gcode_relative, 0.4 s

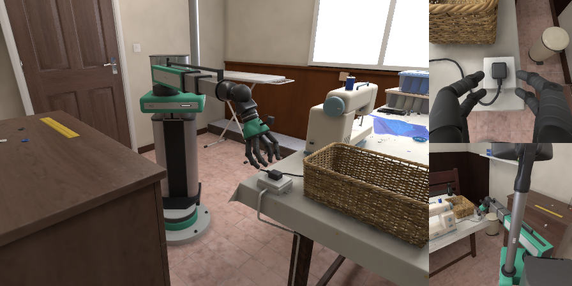R 737 473 88, 38 36 -85, 70 -72 1, 54, tips 18 -35 147, 18 35 146, -18 35 146, -18 -35 146. Camera 1562 309 481, -93 -2 -37, -2 100 -1

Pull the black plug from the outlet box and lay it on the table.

G91 G1 X10.5 Y11.8 Z-22.0 A-8.7 B9.3 C0.2 S54.5
